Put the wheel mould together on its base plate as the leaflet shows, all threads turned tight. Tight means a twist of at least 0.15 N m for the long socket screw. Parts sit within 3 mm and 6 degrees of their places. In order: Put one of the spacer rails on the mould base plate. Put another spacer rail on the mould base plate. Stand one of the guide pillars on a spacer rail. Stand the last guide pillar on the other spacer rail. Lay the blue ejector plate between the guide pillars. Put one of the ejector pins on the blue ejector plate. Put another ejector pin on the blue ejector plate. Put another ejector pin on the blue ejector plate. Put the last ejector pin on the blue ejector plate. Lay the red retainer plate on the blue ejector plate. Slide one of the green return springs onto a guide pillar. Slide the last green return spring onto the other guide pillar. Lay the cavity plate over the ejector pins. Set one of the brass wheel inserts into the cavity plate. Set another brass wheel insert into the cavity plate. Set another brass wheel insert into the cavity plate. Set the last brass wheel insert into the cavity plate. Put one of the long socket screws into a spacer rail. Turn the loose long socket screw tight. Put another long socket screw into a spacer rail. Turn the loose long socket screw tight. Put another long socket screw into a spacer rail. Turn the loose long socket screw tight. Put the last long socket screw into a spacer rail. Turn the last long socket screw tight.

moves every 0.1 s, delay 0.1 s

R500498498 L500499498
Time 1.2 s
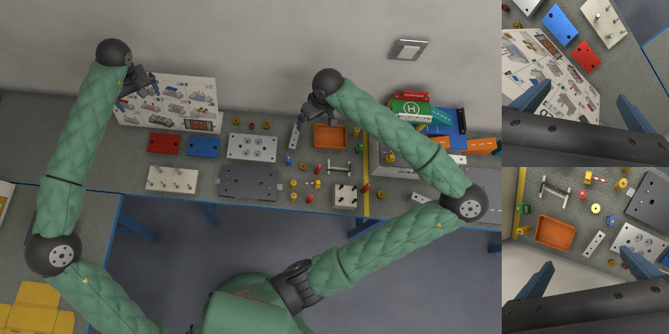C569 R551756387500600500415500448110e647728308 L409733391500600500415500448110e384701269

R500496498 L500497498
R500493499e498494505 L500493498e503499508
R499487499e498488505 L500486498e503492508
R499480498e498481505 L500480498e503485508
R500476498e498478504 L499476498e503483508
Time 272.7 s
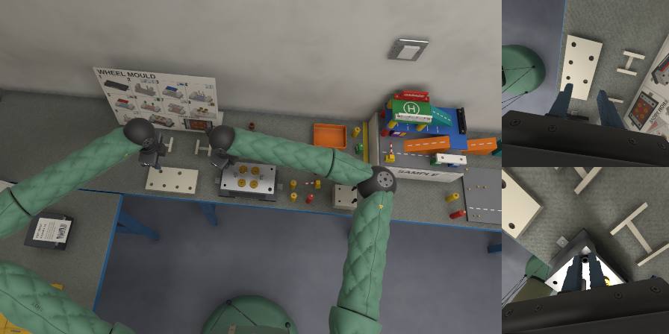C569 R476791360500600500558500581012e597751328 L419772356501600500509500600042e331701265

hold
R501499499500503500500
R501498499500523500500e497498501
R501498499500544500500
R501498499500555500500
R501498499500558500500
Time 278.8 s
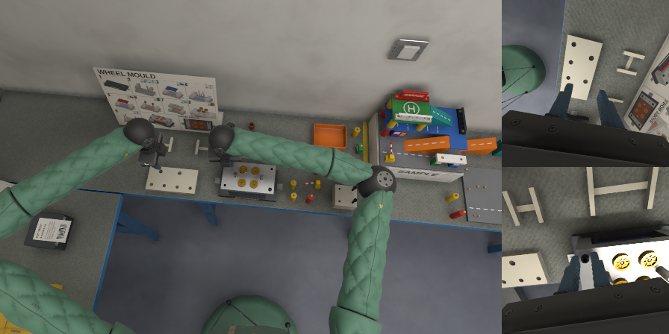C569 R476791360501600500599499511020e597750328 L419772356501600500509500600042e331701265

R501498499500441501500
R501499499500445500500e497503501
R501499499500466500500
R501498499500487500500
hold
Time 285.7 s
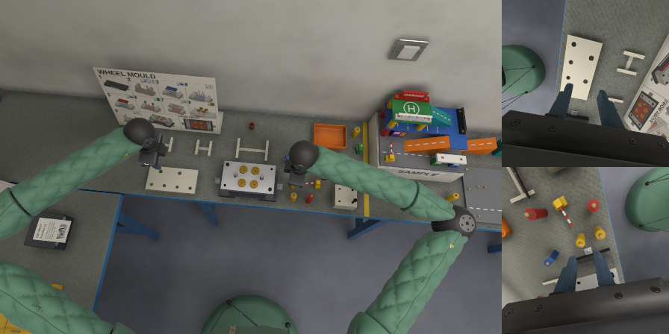C569 R538781343500600500490500401028e651751297 L419772356501600500509500600042e331702265

R539498488500449499500
R539499488500449500500
R539500488500450500500
R539499489500449500500
R539498489500449499500
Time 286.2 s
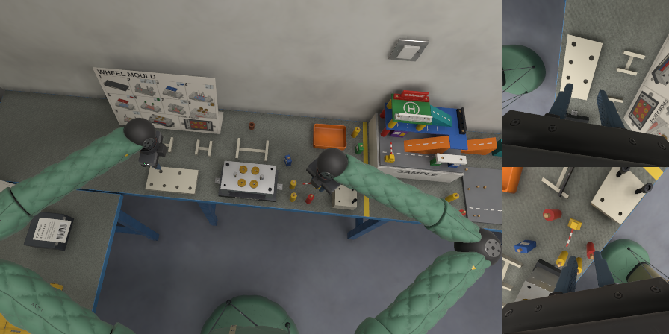C569 R559781337500600500573501432028e666753281 L419772356501600500509500600042e331701265

R537499488500450499500e520501470
R537498488500451500500e521499467
R539499488500452500500e519501466
R544500487500452500500e520501461
R540505488500463500500e517501464
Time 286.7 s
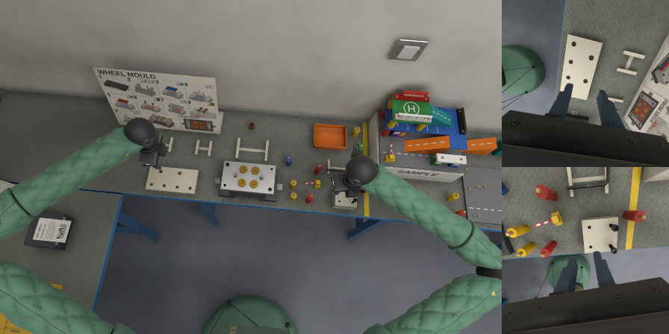C569 R579781332500600500599500514028e678753262 L419772356501600500509500600042e331702265

R533509489500479500500
R522511493500490499500
R511511496
R503507498
R500502499
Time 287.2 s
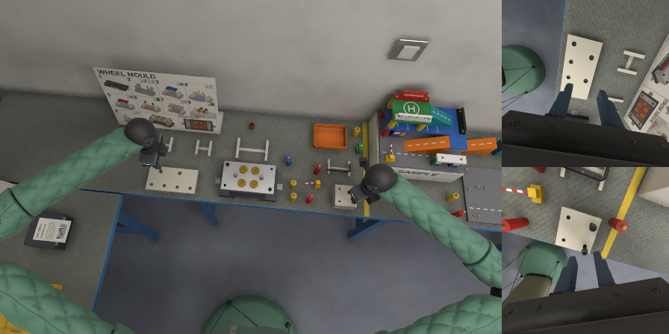C569 R592787328500600500591500542028e685753246 L419772356500600500509500600042e331702265

hold
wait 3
R498499499
R497499499
hold
R499498499
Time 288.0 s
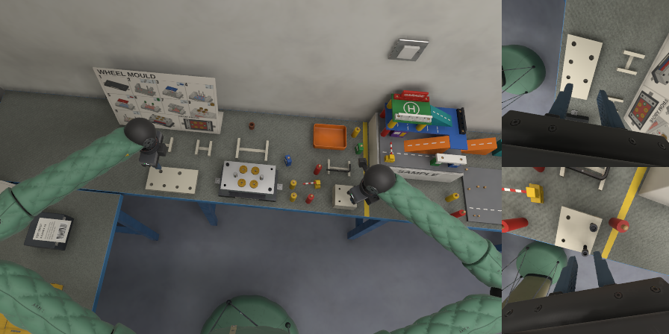C569 R592787328500600500591500542028e685754246 L419772356500600500509500600042e331702266

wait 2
R500502499
R500507500
R500512499
R499514499
R499511499
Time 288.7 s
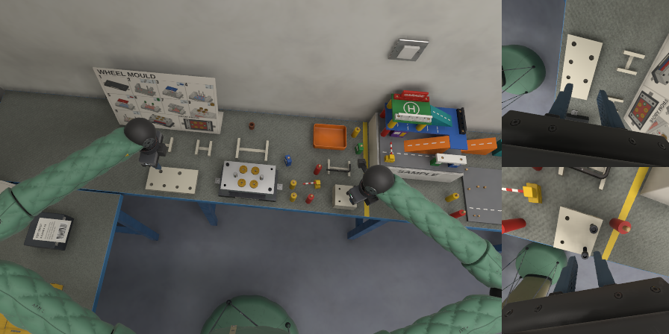C569 R592790328500600500591500542028e685754246 L419772356500600500509500600042e331702265

R500507499
R500503499
hold
hold
hold
R499498499500500500472
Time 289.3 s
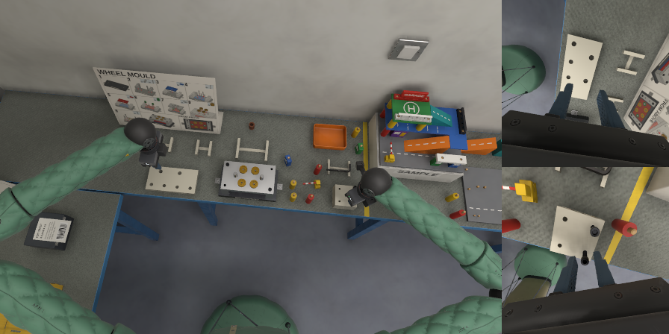C569 R592794328500600500591499542028e685755245 L419772356500600500509500600042e331702265

hold
hold
hold
R499496499
R499491499
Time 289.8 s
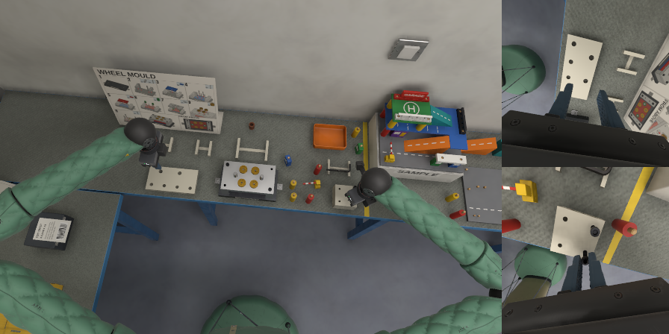C569 R592794328500600500591500542012e685755245 L419772356500600500509500600042e331702265

R500484499
R500477499
R499468499
R499457499e496489512
R497453500
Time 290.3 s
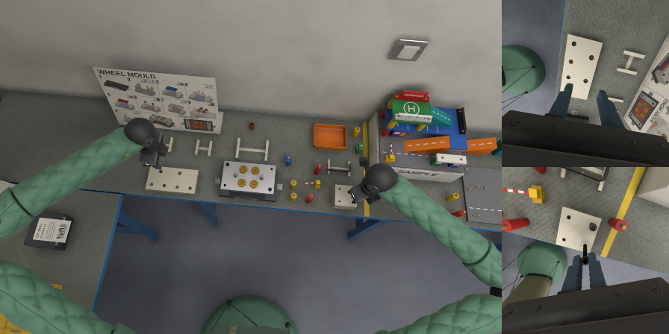C569 R592783328500600500591500542012e685754247 L419772356500600500509500600042e331702265

R492453502500499500500
R483459506500498500500
R473470509499496500500
R463480513500493500500
R456490516500492500500e473497549
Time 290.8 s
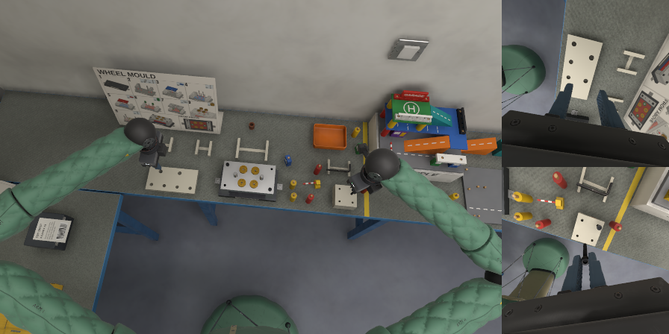C569 R584764331500600500589500545012e680748257 L419772356500600500509500600042e331702265

R451496517500492500500e470497550
R450498517500491500500e469490547
R451499517501491500500e470487542
R451498517501491500500e467489542
R450499518500492500500e463496544
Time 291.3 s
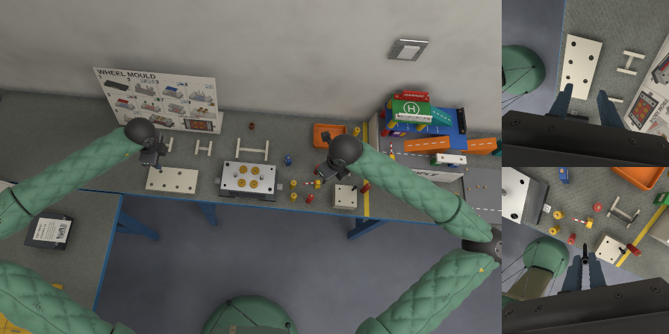C569 R559762341501600500581500559012e666743280 L419772356500600500509500600042e331702265

R451499518500492501500e461499542
R451498518500491501500e461490538
R453498517501491500500e463484533
R454498516501492500500e461487532
R456498516501493501500e462496530
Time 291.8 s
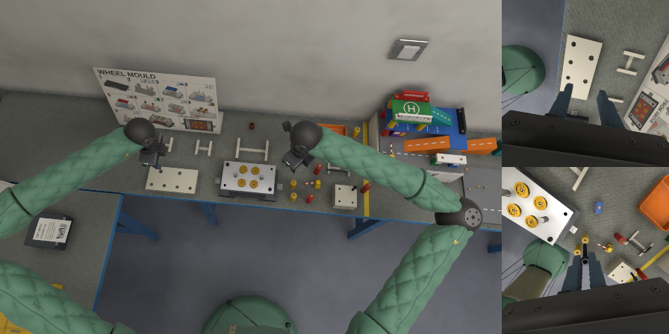C569 R533762351501600500571500571012e647737300 L419772356501600500509500600042e331702265

R463501513500494501500e467501525
R472503510500496500500
R482506507501498500500
R491508503
R498506500
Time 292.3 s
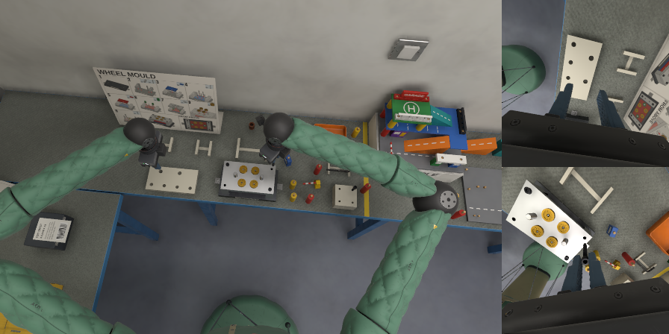C569 R517765357501600500565500576012e632736311 L419773356501600500509500600042e331701265

R501503499
R501500499
hold
hold
hold
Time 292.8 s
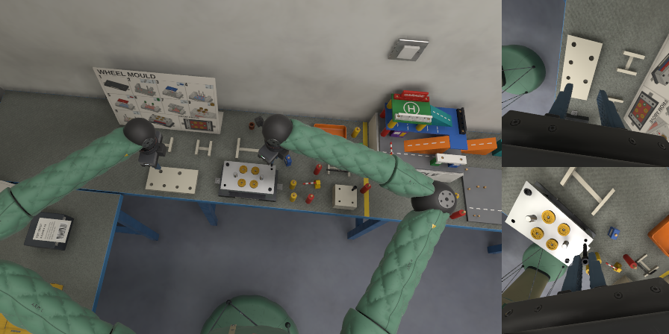C569 R517766357500600500565500576012e632737311 L418772356501600500509500600042e331701265

hold
R503499499
hold
hold
R501498498
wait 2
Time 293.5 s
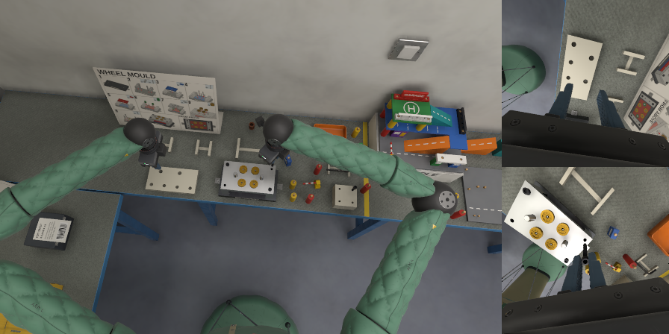C569 R517766357500600500565500576012e632737311 L419772356501600500509500600042e331701265

R501503499
R501509499
R501515499
R501518499
R501520499
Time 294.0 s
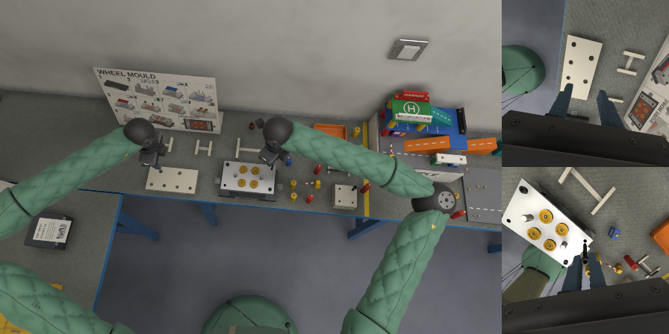C569 R517770357500600500565500576012e632739311 L419772356501600500509500600042e331701265

R501520499e499509501
R501521499e499509501
R500519499501500500500e498513502
R500520499e498513502
R501520499e497512502
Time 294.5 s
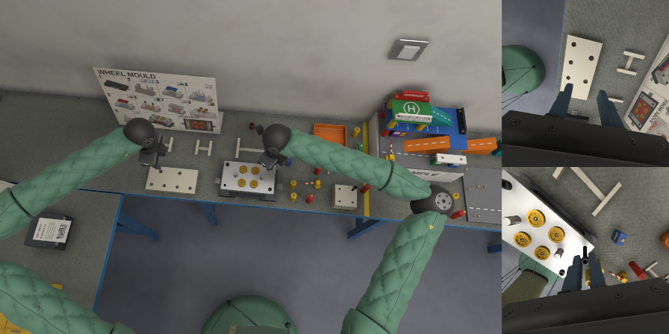C569 R517781357501600500565499576012e633744311 L419772356501600500509500600042e331702265

R502518499e499513501
R501513499
R501509499
R501507498
R501503499
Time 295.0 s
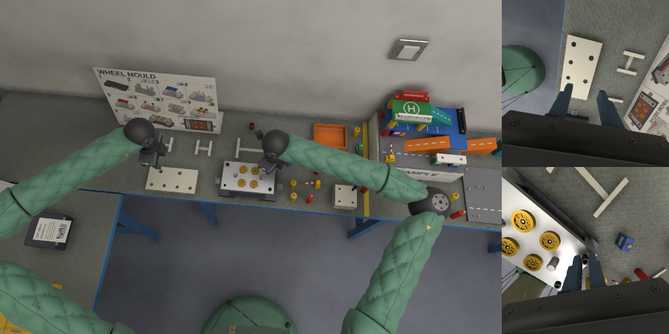C569 R517790357501600501565499576012e634749311 L419772356501600500509500600042e331702265

R501501499
hold
hold
R501501499500523500500
R501501499500546500500e497503503
R501501499500557500500
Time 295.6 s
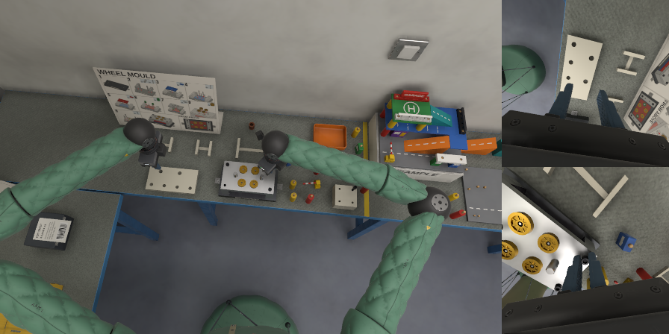C569 R517791357501600501573499568012e634749311 L419772356501600500509500600042e331702265

R501501499500558501500e498502502
R501501499500558501500
R502501499500559500500e498501502
R502501499500559500500
R502501499500559500500e498500502 Le504501506
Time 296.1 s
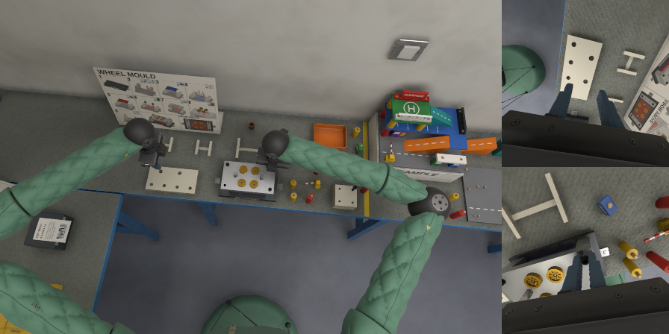C569 R517791357500600500596500473012e634748311 L419773356501600500509500600042e331701265

R502501499500559500500
R502501499500559500500
R502501499500559500500e497502502
R502501499500559500500
R502501499500559500500e497500502 Le504500506
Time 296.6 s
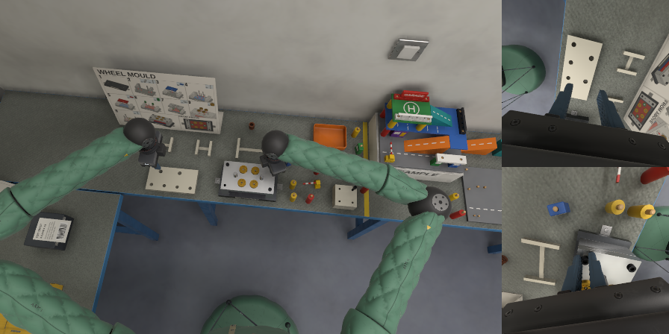C569 R517791357500600500525500403012e634748311 L418772356501600500509500600042e331701265

R502501498500558500500
R502501498500558500500
R502501498500559500500e498500502 Le504501506
R502501498500558500500
R502501498500558500500
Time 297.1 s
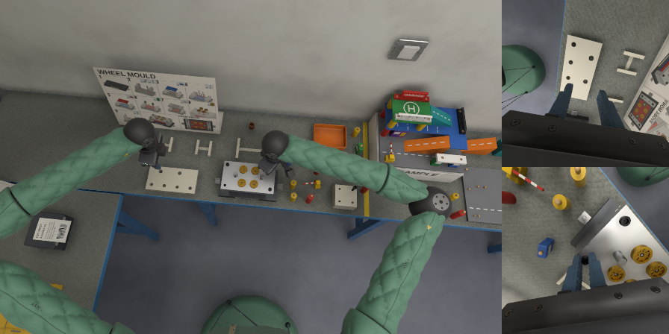C569 R517791357500600501428501430012e634747310 L419773356501600500509500600042e331701265

R502501498500559500500e497502502
R502500498499559500500
R502500498500559501500e498498501
R502500498500559500500
R502500498500559500500
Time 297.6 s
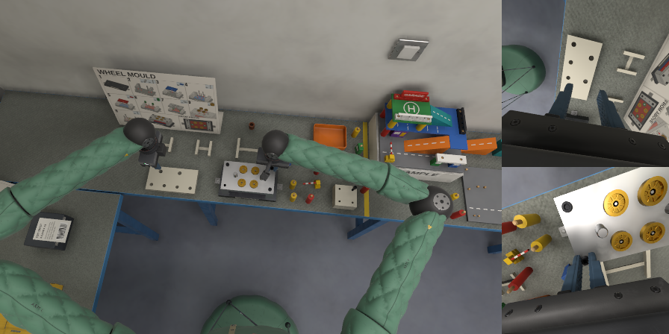C569 R517791357500600500403500526012e634745310 L419773356501600500509500600042e331701265

R501500498500558500500e497501502
R501500498500559500500
R501500498500555500500
R501500498500535501500
R501500498500514501500
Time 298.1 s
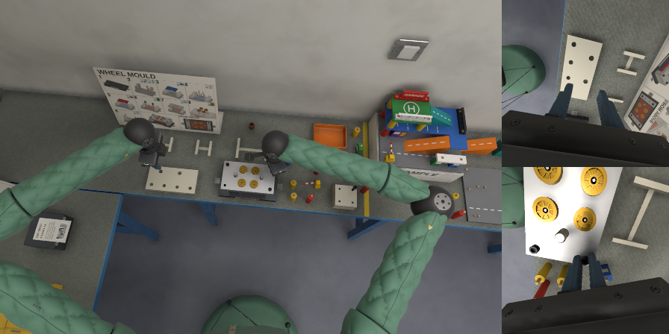C569 R517791357500600500473500596012e634745310 L419772356501600500509500600042e331702265

hold
hold
R501500498499500500510
R501500498499500500508
hold
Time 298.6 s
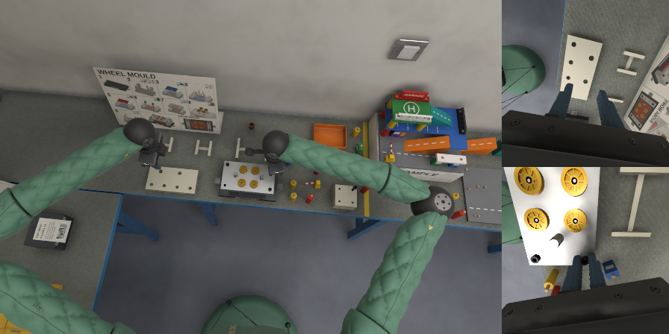C569 R517791357500600500485500599012e634745310 L419772356501600500509500600042e331702265

hold
R501499499500496500500
R501499499500477500500
R501498499500456500500
R501498499500445500500e497503502
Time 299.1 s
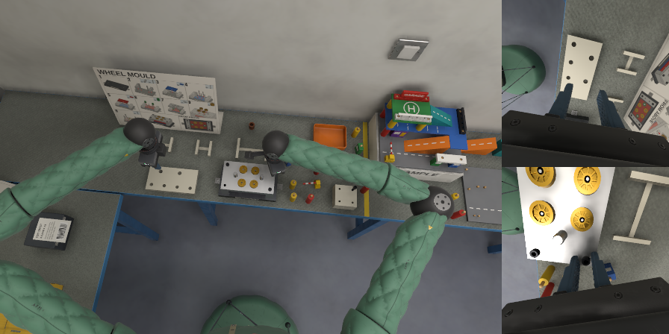C569 R517792357500600500464500593020e634745310 L419772356501600500509500600042e331702265

R501499499500442500500
R501498499500442500500
R501498499500443500500e496506503
R501499499500442500500
R501499499500442500500e497502502
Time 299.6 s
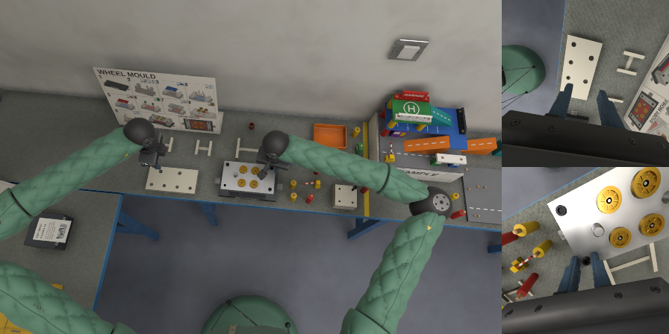C569 R517791357500600500402500517020e634747310 L419772356501600500509500600042e331702265

R501499499500442500500
R501497500500442500500
R500498499500443500500e498506502
R501498499500443500500
R501498499500443500500e497502502
